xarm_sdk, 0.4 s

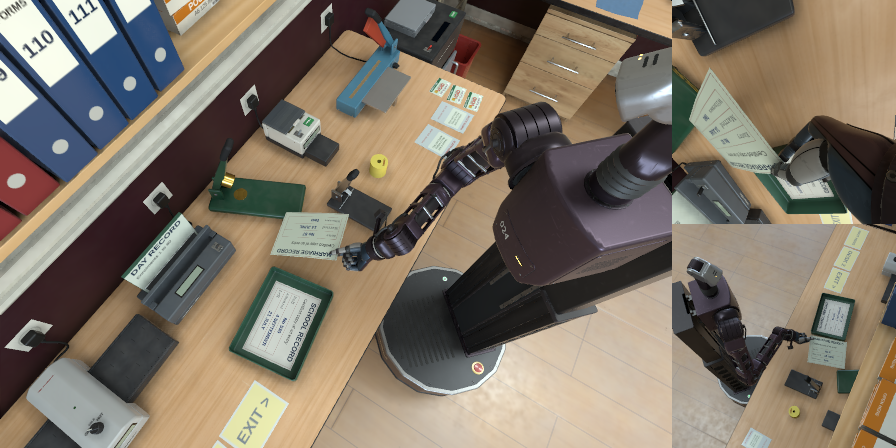R 414 -177 133, 96 -23 -16, -15 9 -99, 0, tips 13 32 105, 14 42 105, 5 38 56, -8 34 50, -18 34 45. Camera 494 180 1102, -10 -41 -91, -97 23 0
arm.set_servo_cartesian([413.7, -177.1, 132.8, -99.4, 2.8, -104.2])
arm.set_gripper_position(0)
arm.move_thumb(12.8, 32.5, 104.6)
arm.move_index(14.4, 41.9, 105.2)
arm.move_middle(5.2, 37.6, 55.9)
arm.move_ring(-7.9, 34.5, 50.0)
arm.move_little(-17.6, 33.7, 45.2)

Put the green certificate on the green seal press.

arm.set_servo_cartesian([469.8, -263.6, 133.7, -101.0, 0.6, -96.9])
arm.set_gripper_position(2)
arm.move_thumb(13.0, 38.9, 102.6)
arm.move_index(15.2, 36.4, 103.4)
arm.move_middle(5.2, 37.1, 56.3)
arm.move_ring(-8.1, 33.8, 50.6)
arm.move_little(-17.3, 33.7, 45.2)
